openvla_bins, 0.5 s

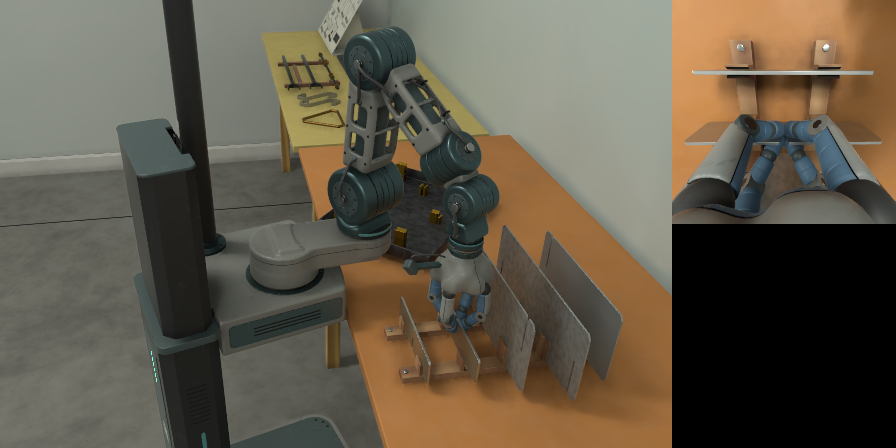R 223 182 1225, 0 86 51, 58 -42 70, 4, tips 0 -11 156, 11 0 157, 0 11 157, -11 0 156. Base. Camera 850, 1 -86 -51

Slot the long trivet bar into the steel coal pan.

124 50 142 127 146 138 0 128 134 122 120 128 118 128 119 118 136 128 118 128 128 128
